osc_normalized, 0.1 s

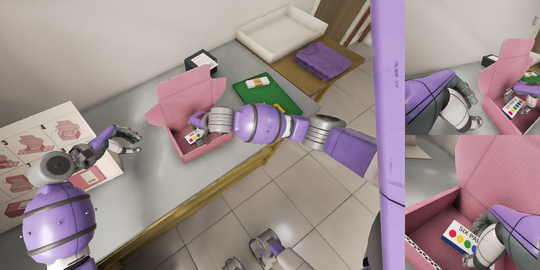R 568 -63 828, 0 0 -100, 100 7 0, 39, tips 16 22 124, 21 76 125, 4 76 125, -12 79 122. L 591 151 951, -23 -60 -77, -93 36 0, 24, tips 15 -27 124, 21 -66 126, 4 -66 126, -13 -66 122. Base. Camera 243 101 1453, 44 -24 -87, -56 -83 -6

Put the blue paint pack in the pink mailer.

[0.000, 0.001, 0.095, 0.000, 0.000, 0.000, 0.16, -0.006, -0.031, 0.006, 0.000, 0.016, 0.004, 0.000, 0.012, 0.005, 0.000, 0.000, 0.000, 0.000, 0.000, 0.000, 0.000, 0.000, 0.000, 0.51, 0.000, 0.000, 0.000, 0.000, 0.000, 0.000, 0.000, 0.000, 0.000, 0.000, 0.000, 0.000, 0.000, 0.000, 0.000]
